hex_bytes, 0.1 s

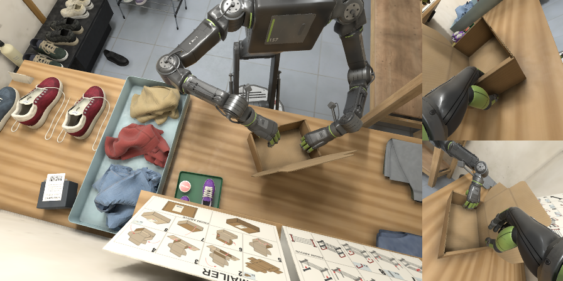R 200 857 330, 14 98 -12, 95 -17 -26, 21, tips 15 29 125, 21 65 125, 4 66 125, -12 65 121, -27 67 109. L 437 1061 376, 0 100 0, 96 0 28, 4, tips 15 -38 123, 20 -56 124, 4 -57 124, -12 -59 121, -28 -60 109. Base. Camera 1078, -1 94 34, 100 1 0

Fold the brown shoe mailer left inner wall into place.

7D688B74D7B47B992CC52800800800800800800800800800800800800800800800800800800800800800FFF800800800800800800800800800800800800800800800800800800
